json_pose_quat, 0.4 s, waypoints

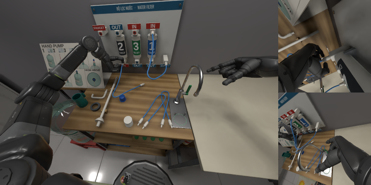R 526 -157 244, -28 81 -52, 95 15 -28, 72, tips 15 -12 123, 15 106 124, 6 44 74, -10 40 66, -21 39 60. L 647 297 150, 46 -83 -31, 7 -32 95, 12, tips 17 -29 106, 18 -66 108, 6 -44 72, -10 -40 64, -21 -39 58. Base. Head 18 39. Camera 176 27 481, 61 24 -75, 30 -95 -6
{"right": {"position": [0.526, -0.157, 0.244], "rotation": [0.442, -0.615, -0.617, -0.213], "gripper": 0.072, "thumb": [0.015, -0.012, 0.123], "index": [0.015, 0.106, 0.124], "middle": [0.006, 0.044, 0.074], "ring": [-0.010, 0.040, 0.066], "little": [-0.021, 0.039, 0.060]}, "left": {"position": [0.647, 0.297, 0.150], "rotation": [0.559, 0.793, 0.166, 0.176], "gripper": 0.012, "thumb": [0.017, -0.029, 0.106], "index": [0.018, -0.066, 0.108], "middle": [0.006, -0.044, 0.072], "ring": [-0.010, -0.040, 0.064], "little": [-0.021, -0.039, 0.058]}, "base": [0.000, 0.000, 0.000], "head": [0.312, 0.681]}

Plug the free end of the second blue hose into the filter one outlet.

{"right": {"position": [0.525, -0.157, 0.245], "index": [0.016, 0.106, 0.124], "middle": [0.006, 0.043, 0.074], "little": [-0.022, 0.039, 0.060]}, "left": {"position": [0.630, 0.316, 0.160], "rotation": [0.558, 0.797, 0.149, 0.174], "gripper": 0.014, "thumb": [0.017, -0.026, 0.107], "index": [0.017, -0.067, 0.108], "middle": [0.006, -0.044, 0.074], "ring": [-0.010, -0.040, 0.066], "little": [-0.021, -0.039, 0.059]}}
